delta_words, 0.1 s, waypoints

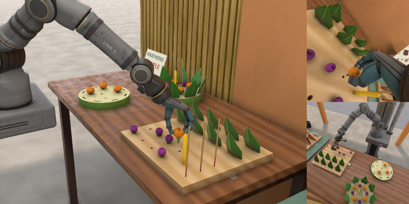R 79 440 893, 5 98 -17, 97 -1 24, 30, tips 13 17 105, 18 59 105, 3 60 105. Base. Camera 507, 0 36 93, 100 0 0

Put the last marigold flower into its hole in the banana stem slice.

R left 59 up 25 away 87 ccw 11 close 15t500504499i499497500m500498499 B500501500
